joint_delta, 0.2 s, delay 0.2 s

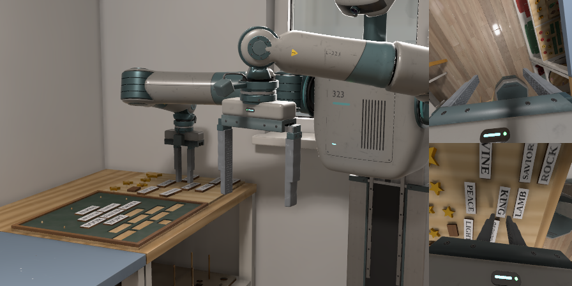R joints 94 53 102 114 -86 -76 1, -1 -704 49, 0 0 -100, -20 98 0, 33. L joints 103 18 -89 69 100 -98 53, 709 91 272, 0 0 -100, 0 -100 0, 128. Torso joints 670. Camera 1659 751 572, -77 -61 -18, -62 78 0

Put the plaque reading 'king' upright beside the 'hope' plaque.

R493557509470504506477500 L500500500498500500499500
